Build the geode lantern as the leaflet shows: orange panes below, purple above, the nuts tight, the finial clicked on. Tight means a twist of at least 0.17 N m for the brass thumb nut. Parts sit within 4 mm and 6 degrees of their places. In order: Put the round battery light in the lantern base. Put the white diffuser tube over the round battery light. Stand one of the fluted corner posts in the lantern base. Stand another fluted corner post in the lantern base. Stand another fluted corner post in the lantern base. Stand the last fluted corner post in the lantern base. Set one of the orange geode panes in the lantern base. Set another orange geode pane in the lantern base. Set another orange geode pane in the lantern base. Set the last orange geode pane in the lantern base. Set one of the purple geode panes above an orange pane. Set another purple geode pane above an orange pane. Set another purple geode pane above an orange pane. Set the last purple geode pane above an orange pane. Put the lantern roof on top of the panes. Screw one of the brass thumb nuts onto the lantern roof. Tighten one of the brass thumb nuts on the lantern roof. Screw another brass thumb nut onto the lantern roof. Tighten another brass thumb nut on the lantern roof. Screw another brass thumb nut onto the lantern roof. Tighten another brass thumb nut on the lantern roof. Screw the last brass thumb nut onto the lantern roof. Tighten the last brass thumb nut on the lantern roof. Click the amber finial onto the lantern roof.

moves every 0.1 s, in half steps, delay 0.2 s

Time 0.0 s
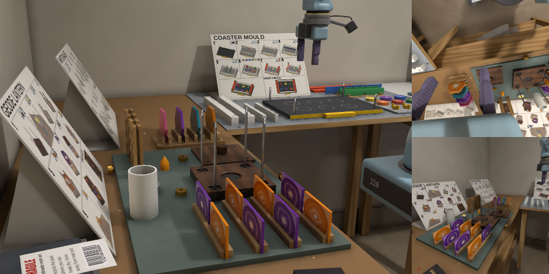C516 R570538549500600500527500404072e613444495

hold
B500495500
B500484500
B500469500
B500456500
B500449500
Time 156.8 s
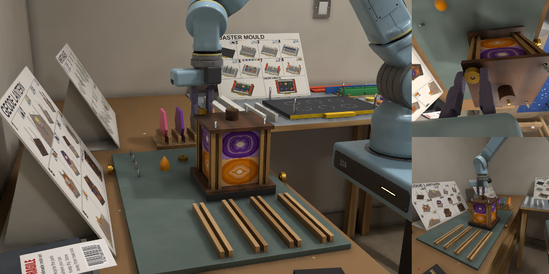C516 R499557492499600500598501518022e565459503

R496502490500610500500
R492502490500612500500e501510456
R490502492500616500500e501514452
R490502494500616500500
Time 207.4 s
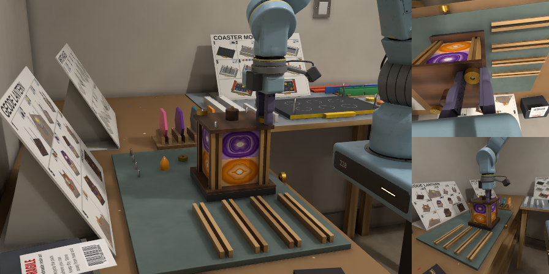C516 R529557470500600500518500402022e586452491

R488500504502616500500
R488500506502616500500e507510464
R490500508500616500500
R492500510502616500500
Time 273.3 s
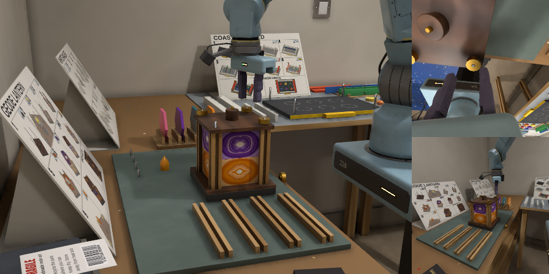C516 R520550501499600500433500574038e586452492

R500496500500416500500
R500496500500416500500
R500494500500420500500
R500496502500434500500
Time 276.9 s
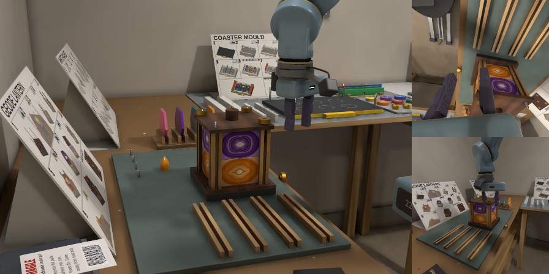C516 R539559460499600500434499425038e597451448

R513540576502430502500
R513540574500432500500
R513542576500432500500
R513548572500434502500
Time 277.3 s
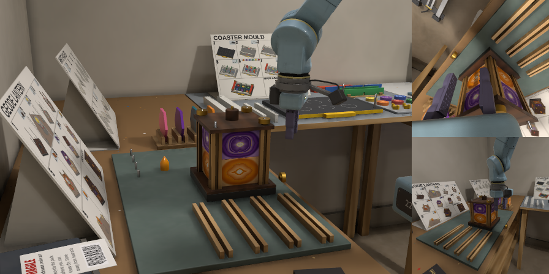C516 R542568477499600500480500402038e591453459

R511564556502448502500
R508578538502466502500
R502574518500484500500
R502560506
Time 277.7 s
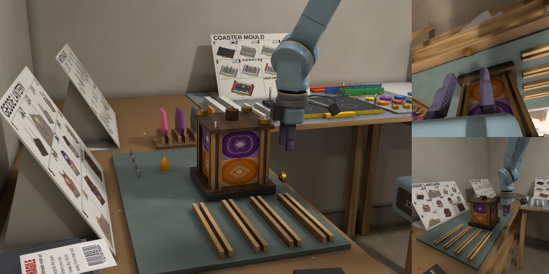C516 R544582489498600500519500402038e582460473

R500534498
hold
hold
hold
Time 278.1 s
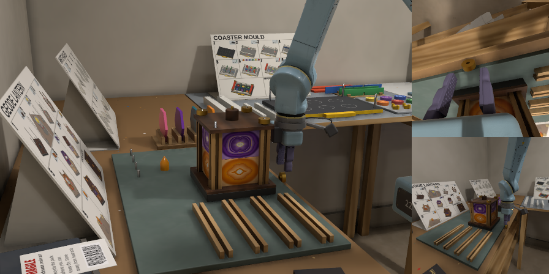C516 R544590490498600500521500402038e576465476

R500512506
R500524508
R498526508
R498522506
R500520506
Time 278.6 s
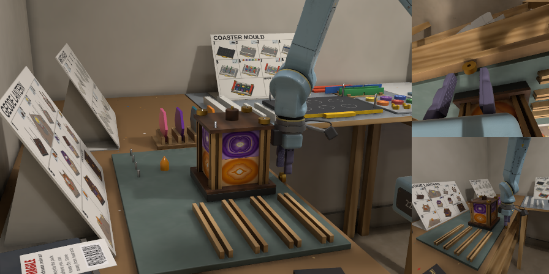C516 R544593491498600500521500402038e573468478

R500518504502500502500
R500510502
R500502500500500500500
hold
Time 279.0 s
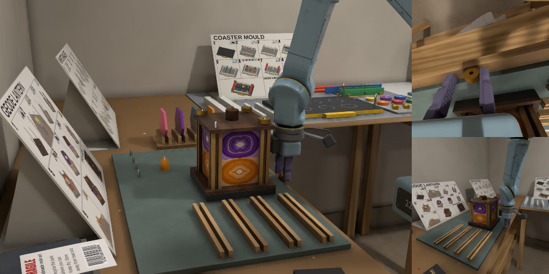C516 R544598492497600500521501402038e570470480

hold
R498500500500500500462
hold
hold
hold
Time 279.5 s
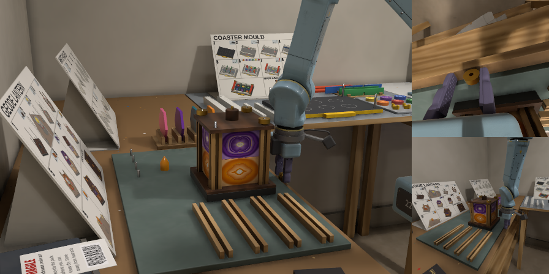C516 R544598492498600500521501402033e570470480

hold
hold
hold
hold
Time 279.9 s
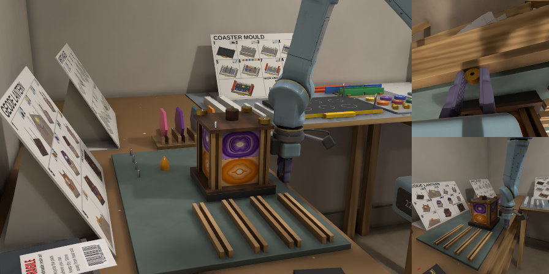C516 R544598492498600500521501402022e570470480

R500472500
R500440500
R502412500
R500394500
R500382500
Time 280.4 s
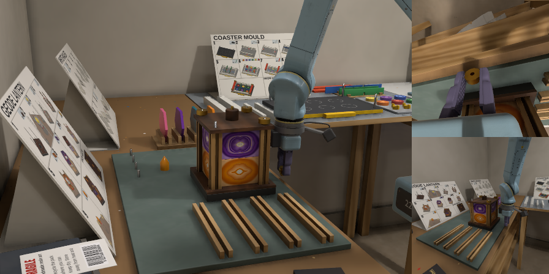C516 R544589492497600500521501402022e579463476

R500382498
R498388498500496496500
R494398494502492490500
R486430488506482478500
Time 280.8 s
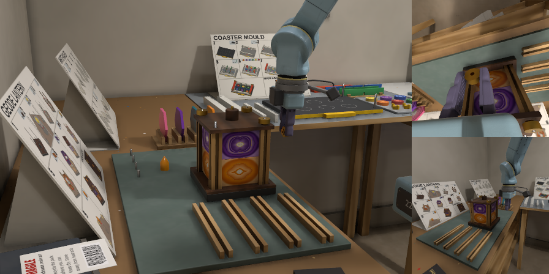C516 R544563492498600500521501402022e597451468

R478460482508472468500
R470482478512466462500
R470494478516464460500
R468496478518464462500
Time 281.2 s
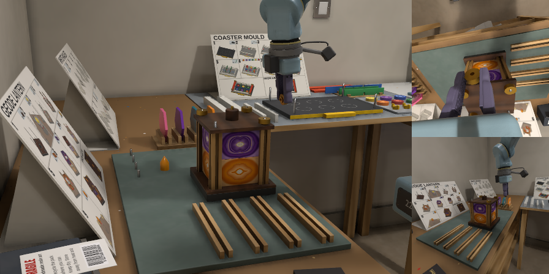C516 R541549489514599507536501407022e594452464

R468496480520464464500
R468496480524464464500
R466494478528462466500
R466492478530462468500
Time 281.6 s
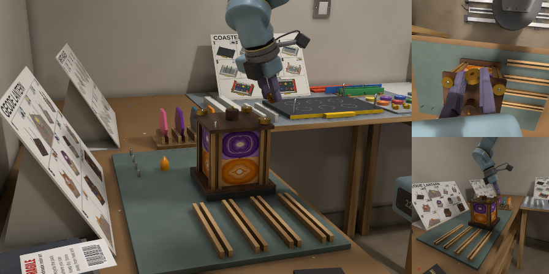C516 R534548484536589528560501420022e581459457

R466492480530464470500
R464492482532464472500
R462492482534464476500
R462490480536464478500
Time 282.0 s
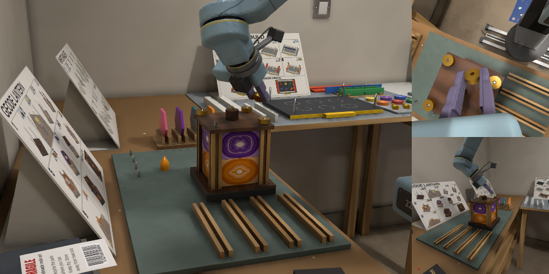C516 R526546479543569559580501440022e571467446

R460490478538462480500
R460490478540462484500
R460490478540464486500
R458490477540464488500
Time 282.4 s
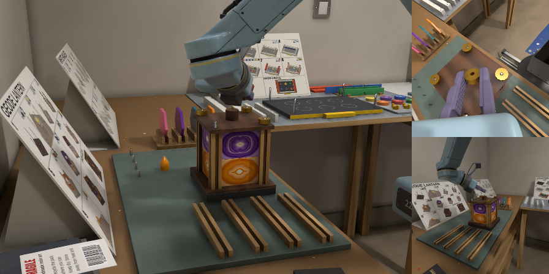C516 R518544475531543585594501465022e566474433

R458490477540464490500
R464496478536468494500
R472508482528474498500
R484528490516486500500
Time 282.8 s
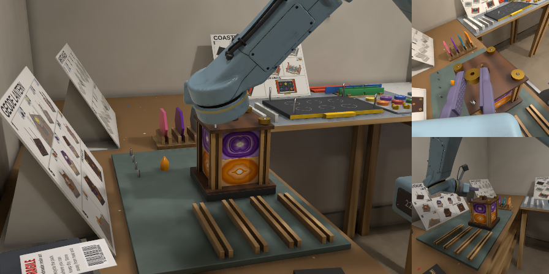C516 R509542469509513599600501491022e564482420

R494542498508494500500
R498530500
hold
hold
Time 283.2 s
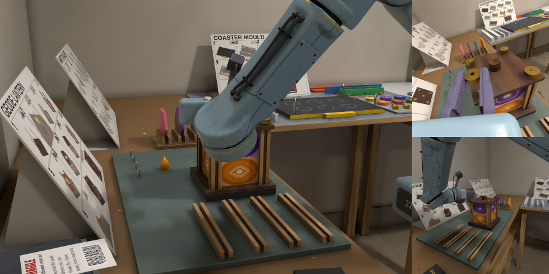C516 R506548467499501600600501501022e561488416

hold
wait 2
R500500502
hold
hold
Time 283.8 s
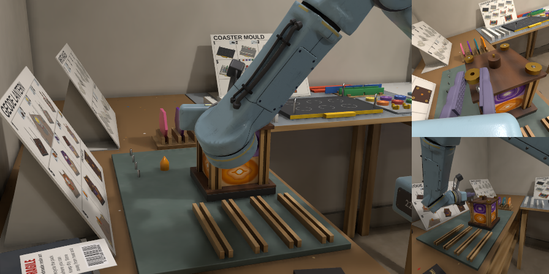C516 R506548467499501600600501501022e561488416

hold
R500512500
R500524500
R500526500
